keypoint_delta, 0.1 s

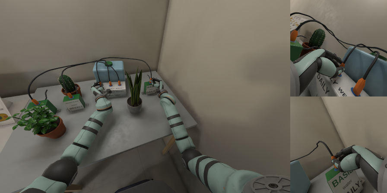R 69 413 539, -78 19 60, 56 -23 80, 4, tips 26 42 100, 24 61 107, 6 55 106. L -266 425 502, 9 16 98, 97 21 -12, 7, tips 16 -35 103, 21 -56 107, 3 -54 106. Base. Head -16 34. Camera 518, 5 72 69, 100 -6 0

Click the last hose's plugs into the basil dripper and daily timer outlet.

R495515503502505501497508494t494528479i492466486m498474486 L500502502514503498487498501t497514502i499500498m502497500 B500500500
